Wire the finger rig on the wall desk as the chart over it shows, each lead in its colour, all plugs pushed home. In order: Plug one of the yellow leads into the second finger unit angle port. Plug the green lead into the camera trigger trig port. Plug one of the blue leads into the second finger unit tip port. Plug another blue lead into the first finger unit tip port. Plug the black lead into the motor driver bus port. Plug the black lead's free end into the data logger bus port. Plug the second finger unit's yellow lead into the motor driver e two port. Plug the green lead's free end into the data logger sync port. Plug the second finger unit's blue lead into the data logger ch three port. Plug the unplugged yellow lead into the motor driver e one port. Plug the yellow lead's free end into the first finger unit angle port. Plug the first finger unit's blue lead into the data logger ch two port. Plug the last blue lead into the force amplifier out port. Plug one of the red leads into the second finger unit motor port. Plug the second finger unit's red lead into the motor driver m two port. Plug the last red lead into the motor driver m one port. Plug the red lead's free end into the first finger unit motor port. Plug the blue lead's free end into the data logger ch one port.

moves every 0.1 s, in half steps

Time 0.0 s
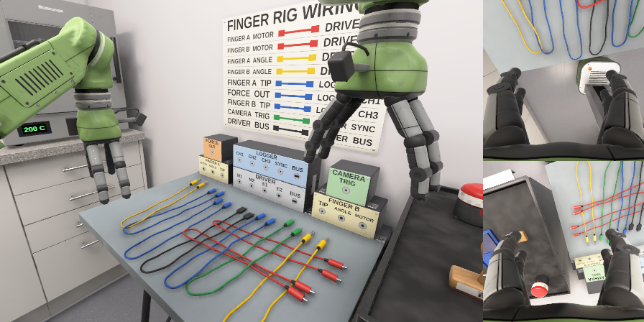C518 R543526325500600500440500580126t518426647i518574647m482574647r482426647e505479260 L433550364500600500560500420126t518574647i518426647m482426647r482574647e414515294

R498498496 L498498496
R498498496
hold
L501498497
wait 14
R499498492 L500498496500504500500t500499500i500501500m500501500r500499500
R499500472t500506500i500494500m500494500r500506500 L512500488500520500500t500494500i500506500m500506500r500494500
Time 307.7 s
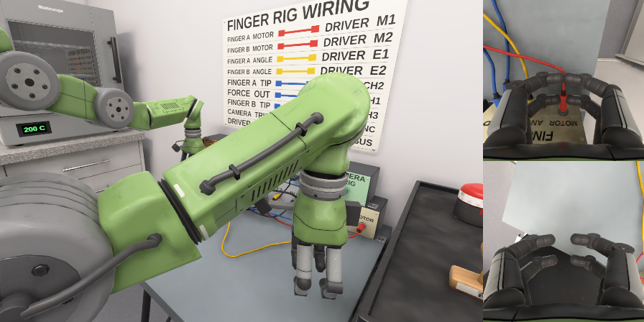C518 R529571322500600500514500599020t518482630i518518631m482518631r482482631e466528282 L458586465500600500424500565000t518507632i518494631m482490629r482511629e419516399

L509492511
L509492513
L511490517
L513488518t500481484
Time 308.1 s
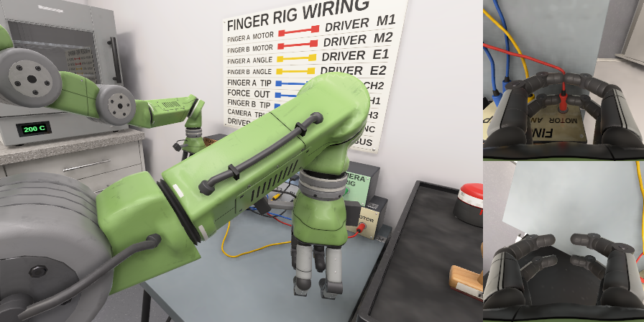C518 R529571322500600500514500599020t518482630i518518631m482518631r482482631e466528283 L459586466500600500424500565000t518507632i518494631m482489629r482511629e420514401

L513490515r500475482
L512488514
hold
hold
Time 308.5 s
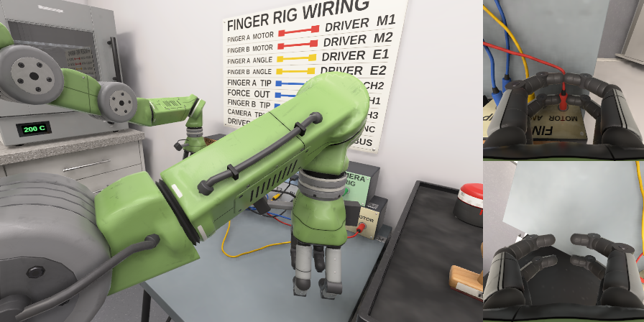C518 R529571322500600500513500599020t518482630i518518631m482518631r482482631e466528283 L459586467500600499424500565000t518507632i518494631m482490629r482511629e421513402

hold
L504488507
L498488501i500527477
L500490500t500487489i500519485m500518488r500482488
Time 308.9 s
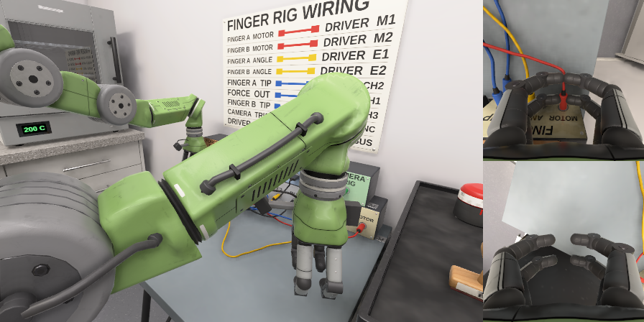C518 R529571322500600500514500599020t518482630i518518631m482518631r482482631e466528283 L459586467500600500424500565000t518507632i518494631m482490630r482511630e420514401

L500490500t500501495i500503494m500504496r500495496
Lt500510499i500490499m500494501r500505501
Lt500512500i500488500m500492501r500507501
Li500486501m500492501r500508501
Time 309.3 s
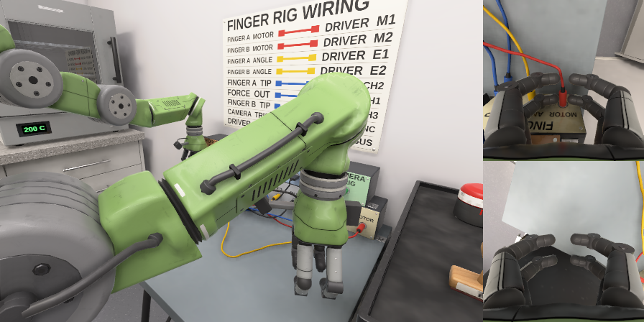C518 R529571322500600500514500599020t518482630i518518631m482518631r482482631e466528283 L459584467500600500424500565015t518517631i518485630m482484630r482516630e420515400

Lt500504501i500493501m500495501r500504501
Li500498500m500499500r500501500
Li500501500
hold
hold
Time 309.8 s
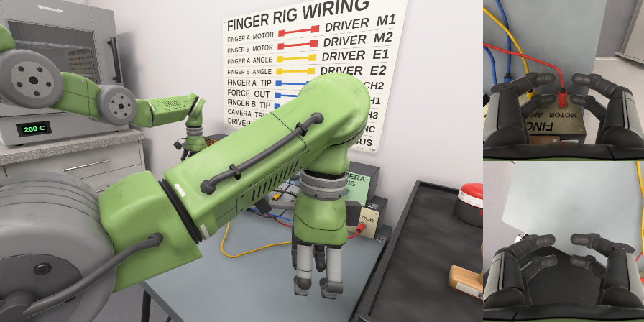C518 R529571322500600500514500599020t518482630i518518631m482518631r482482631e466528282 L459585467500600500424500565021t518519631i518481630m482482631r482518631e420515400

hold
L489484499500498500500
L475470495
L459468477
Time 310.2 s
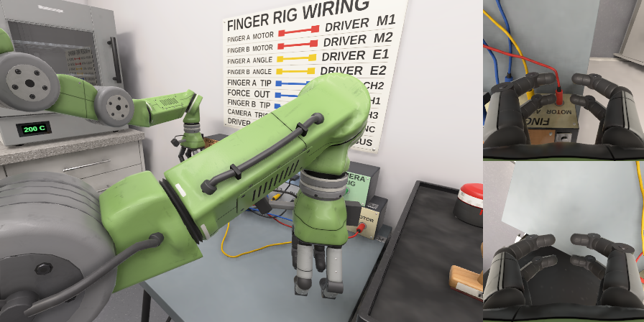C518 R529571322500600500514500599020t518482630i518518631m482518631r482482631e466528282 L456581466500600500424500564021t518519631i518481630m482482631r482518631e418515399

L449474452
L442482429
L445488410497498503500
L470498391492492506500
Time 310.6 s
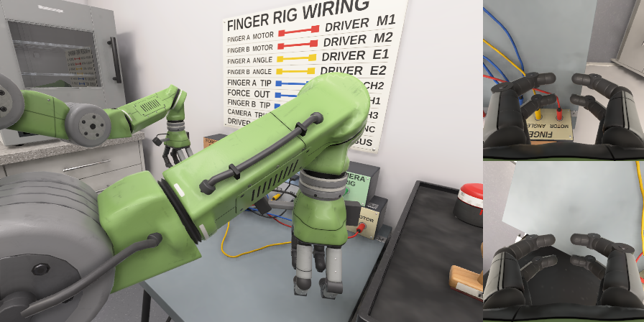C518 R529571322500600500514500599020t518482630i518518631m482518631r482482631e466528282 L446578454500600501423500564021t518519631i518482630m482482631r482518631e410524386

L498504381487488509500
L518514382483486511500
L527524393482486513500
L527532417482488513500
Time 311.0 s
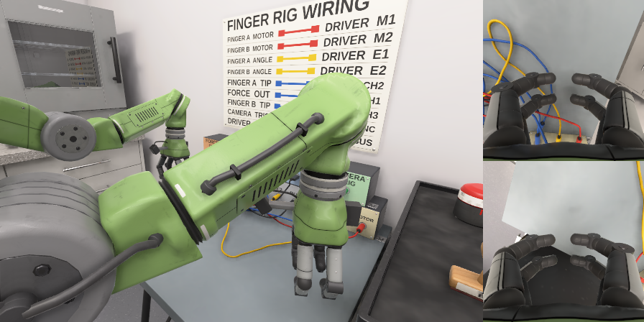C518 R529571322500600500514500599020t518482630i518518631m482518631r482482631e466528283 L449581428493599490417500556021t518519631i518482630m482482631r482518631e408528374

L522534442483492511500
L512522471488496508500
L504508489494498502500e507492505
Le500492503
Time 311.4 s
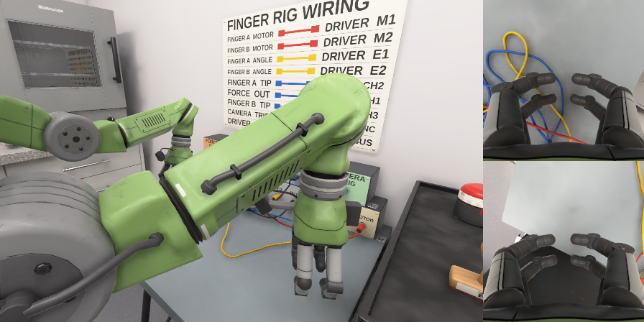C518 R529571322500600500514500599020t518482630i518518631m482518631r482482631e466528283 L451585423489598484415499553021t518519631i518482630m482482631r482518631e410528373

hold
hold
L496512493496508501500
L492524488493514504500
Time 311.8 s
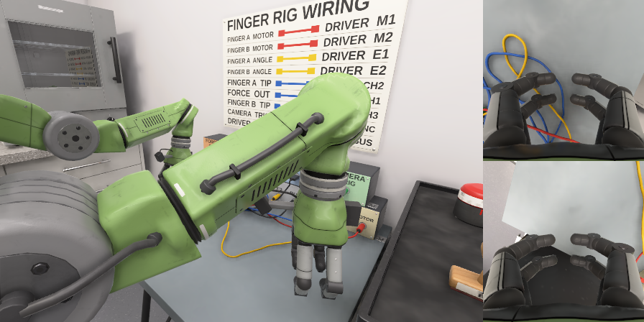C518 R529571322500600500514500599020t518482630i518518631m482518631r482482631e466528283 L451586422488598482417500556021t518519631i518482630m482482631r482518631e410528373

L492530488494514505500
L496526493497510503500
L498516494
L497506497
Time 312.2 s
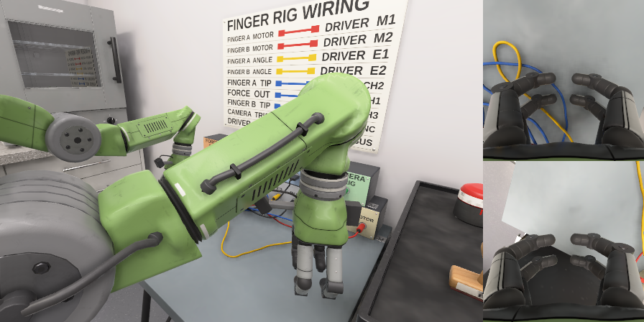C518 R529571322500600500514500599020t518482630i518518631m482518631r482482631e466528283 L450590421485597481421500561021t518519631i518482630m482482630r482518630e411529373

hold
Lt500497500i500502501m500502501r500498501
Lt500495500i500505501m500504501r500496501
Li500505500
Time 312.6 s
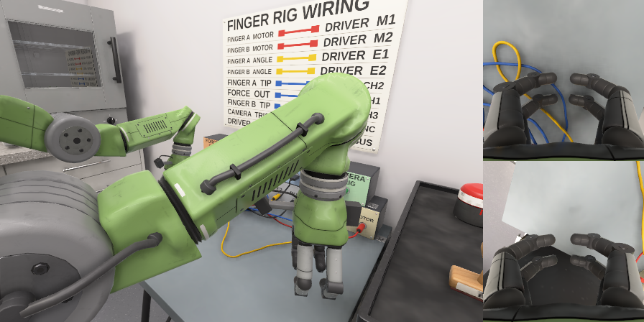C518 R529571322500600500514500599020t518482630i518518631m482518631r482482631e466528283 L450591421485597481421500561015t518515631i518484631m482485630r482515630e411529373

Lt500496500i500506500m500504501r500496501
Lt500496500i500506500m500504501r500496501
Li500505500m500504501r500496501
Lt500496500i500506500m500504501r500496501
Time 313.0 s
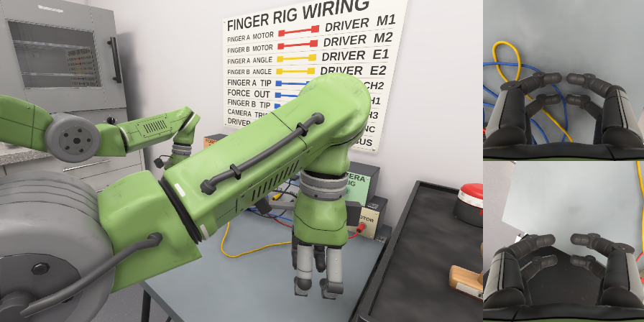C518 R529571322500600500514500599020t518482630i518518631m482518631r482482631e466528283 L450591421485597481421500561005t518511631i518490631m482489630r482511630e411529373

Lt500496499i500506499m500504500r500496500
Lt500496499i500506499m500504500r500496500
Lt500496500i500505500m500504501r500496501
Lt500496500i500505500m500504501r500496501
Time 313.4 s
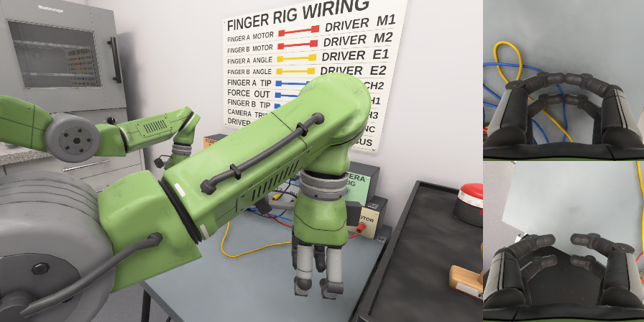C518 R529571322500600500514500599020t518482630i518518631m482518631r482482631e466528283 L450590421486597481421500561000t518507632i518495632m482493631r482507631e411529373

Lt500495499i500505499m500505500r500495500
Lt500494499m500506500r500494500
Lt500494498m500501499r500499499
Lt500498498i500504498m500502499r500498499
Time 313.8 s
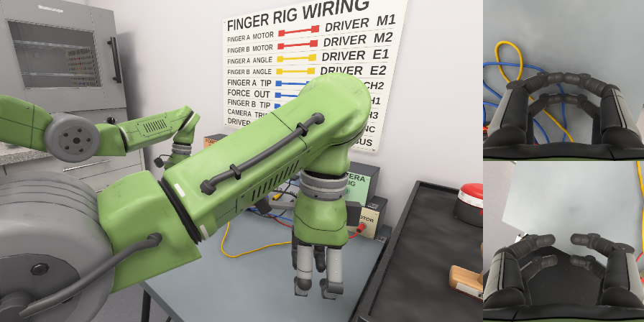C518 R529571322500600500514500599020t518482630i518518631m482518631r482482631e466528283 L450590421486597481421500561000t518506633i518494633m482493632r482507632e411529373

Lt500493494i500512492m500510494r500490494
Lt500487489i500521484m500519487r500481487
Lt500481484i500528475m500527479r500473479
L495504497498502501500t500481484i500529475m500528478r500472478
L479500494498510501500
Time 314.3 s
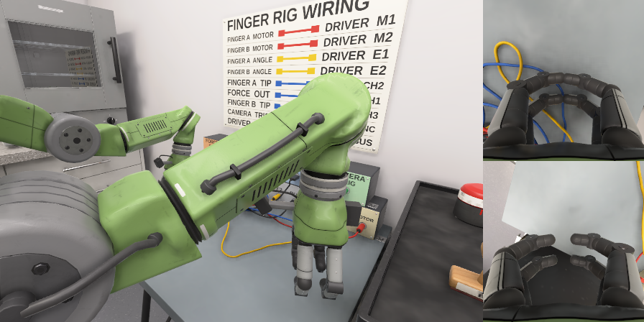C518 R529571322500600500514500599020t518482630i518518631m482518631r482482631e466528283 L450590421485597481421500562000t518505631i518495632m482493631r482506631e411529373

L460496490498518501500t501481484r500473478
L444496487498524501500m500528477
L439496487498526501500r500473477
L439496487498526501500
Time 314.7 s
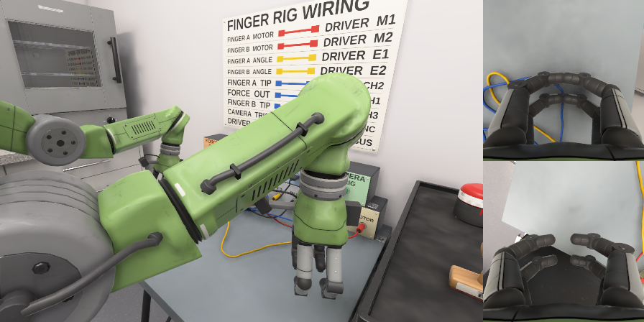C518 R529571322500600500514500599020t518482630i518518631m482518631r482482631e466528283 L439590419482597483433500574000t519505631i518496632m482493632r482506631e405529368

L441496487498524501500t499482485
L443498485498522501500
L443500483498518501500
L443502480500516503500
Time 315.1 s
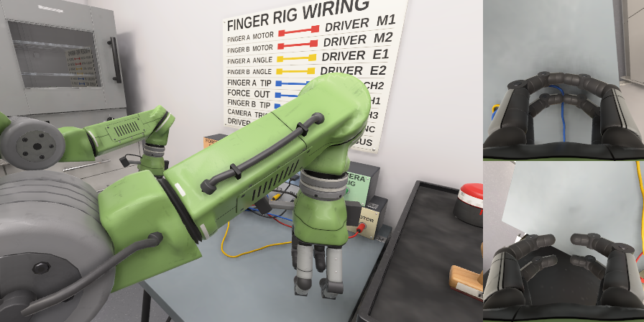C518 R529571322500600500514500599020t518482630i518518631m482518631r482482631e466528283 L427589416480597485444501583000t518505631i518496632m482493632r482506632e399529362

L443500480501516502500
L443500480500516500500
L446500480498514501500
L450502482498512501500
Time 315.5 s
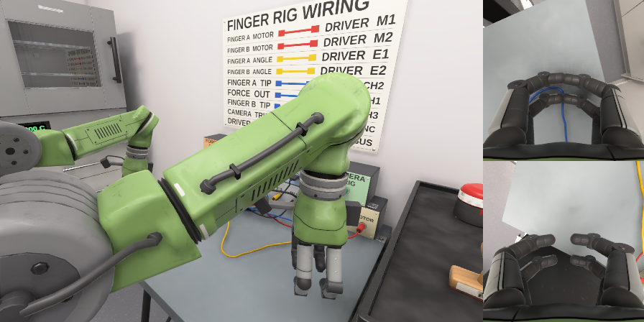C518 R529571322500600500514500599020t518482630i518518631m482518631r482482631e466528283 L416589412478597488454501589000t518505631i518496632m482493632r482506632e392529354

L457502484500510500500
L474500491500506500500
hold
hold
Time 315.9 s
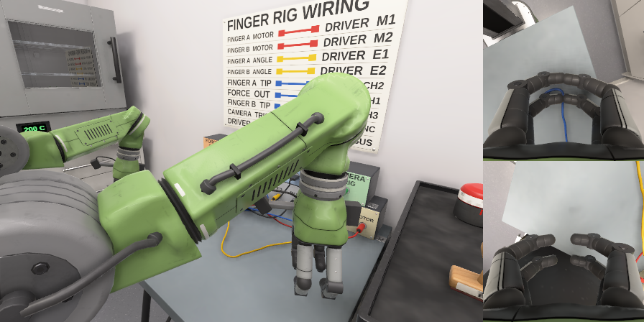C518 R529571322500600500514500599020t518482630i518518631m482518631r482482631e466528283 L412590411478597488457501590000t518505631i518496632m482493632r482506632e390529350

hold
hold
hold
hold
hold
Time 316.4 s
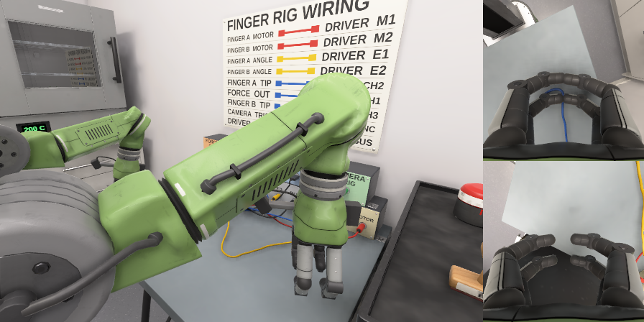C518 R529571322500600500514500599020t518482630i518518631m482518631r482482631e466528283 L412590411477597488457501590000t518505631i518496632m482493632r482506632e390529350

hold
L499500498
hold
hold
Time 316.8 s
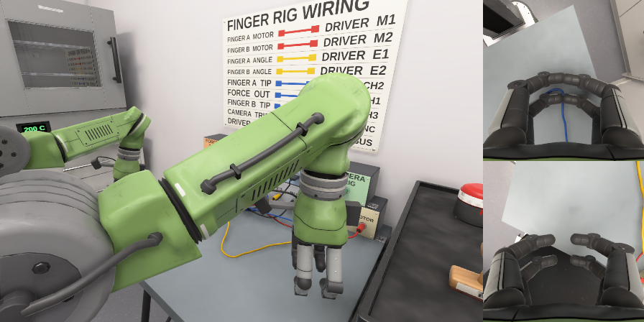C518 R529571322500600500514500599020t518482630i518518631m482518631r482482631e466528283 L412590411477597488457501590000t518505631i518496632m482493632r482506632e390529350

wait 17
Lt501484487i500525479m500525479r500476479
Lt501495494i500511490m500512490r500489490
Lt501509500i500493497m500495497r500505497
Lt500513500i500486499m500489499r500511499
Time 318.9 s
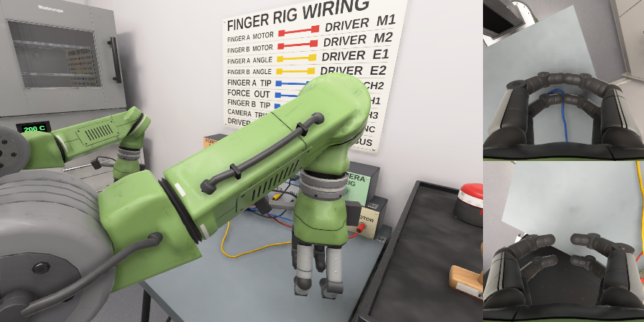C518 R529571322500600500514500599020t518482630i518518631m482518631r482482631e466528283 L412590411477597488457501590000t519507630i518495630m482493630r482507630e390529350

Lm500487500r500513500
Lr500510502
Lm500496501r500504501
hold
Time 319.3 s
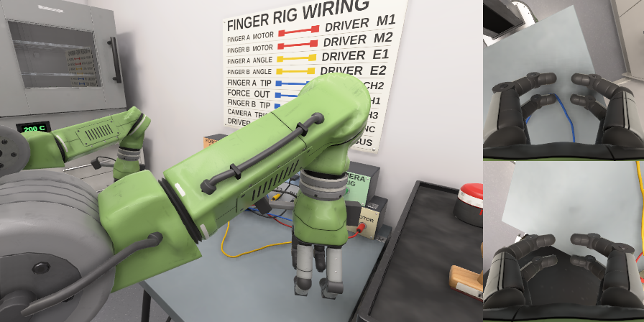C518 R529571322500600500514500599020t518482630i518518631m482518631r482482631e466528283 L412590411477597488457501590019t518518631i518483630m482481630r482519631e390529350

L500490500503500497500m500501500r500499500
L503472500505500490500
L518464509507500486500
L541468523508496485500
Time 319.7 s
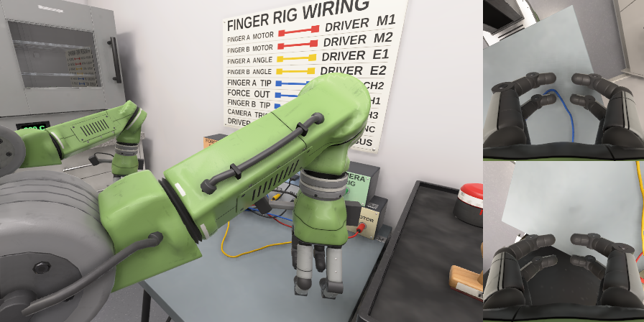C518 R529571322500600500514500599020t518482630i518518631m482518631r482482631e466528283 L413586411482598491457501590021t518518631i518482630m482482630r482518631e389528349

L566482538508492485500
L584492549508490485500
L592500553510492487500
L591508551508492488500
